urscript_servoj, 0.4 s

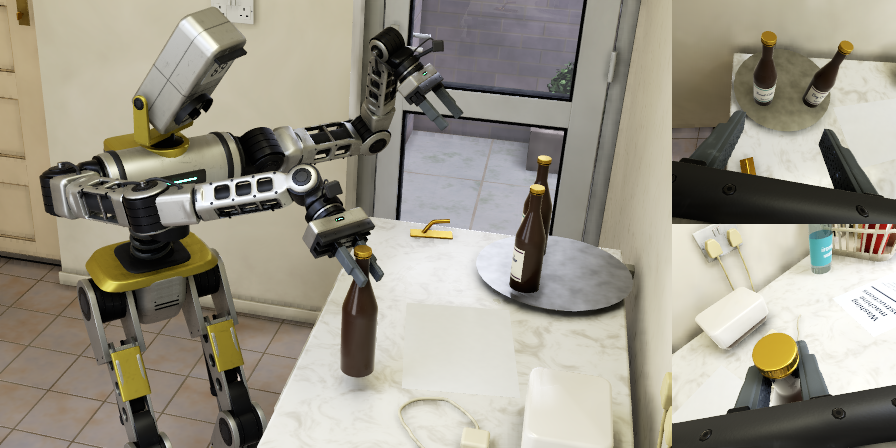R joints 102 -11 -81 45 -137 64 58, 688 91 1137, 89 8 -45, 9 -100 0, 24. L joints 149 96 -84 110 -109 113 27, 299 552 1210, 65 39 -66, 51 -86 0, 76. Torso joints 347. Camera 1825 -700 1922, -75 48 -45, 52 85 3
servoj([1.7879, -0.1846, -1.4182, 0.7781, -2.3878, 1.1169, 1.0091]) # right
rq_move(199) # right
servoj([2.6039, 1.6826, -1.4726, 1.9213, -1.8963, 1.9796, 0.4711]) # left
rq_move(78) # left
set_torso([0.347])

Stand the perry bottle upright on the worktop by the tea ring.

servoj([1.7551, -0.0556, -1.3649, 1.0726, -2.2941, 1.0354, 0.8816]) # right
rq_move(255) # right
servoj([2.6046, 1.6836, -1.4715, 1.9233, -1.8961, 1.9810, 0.4715]) # left
